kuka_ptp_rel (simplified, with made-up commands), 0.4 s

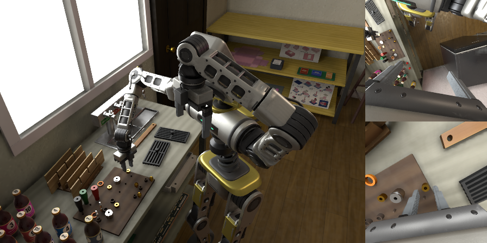R joints 76 78 -122 109 -111 49 110, 300 -390 50, 0 0 -100, -95 -32 0, 35. L joints 155 32 -99 89 -33 115 -114, 280 136 643, 0 0 -100, 0 100 0, 110. Torso joints 486. Base. Camera 665 661 1124, -45 -67 -59, -82 57 -1

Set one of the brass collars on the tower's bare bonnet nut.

R: PTP_REL {A1 -0.38, A2 -0.65, A3 -0.20, A4 -0.56, A5 -0.14, A6 -0.46, A7 -0.07}
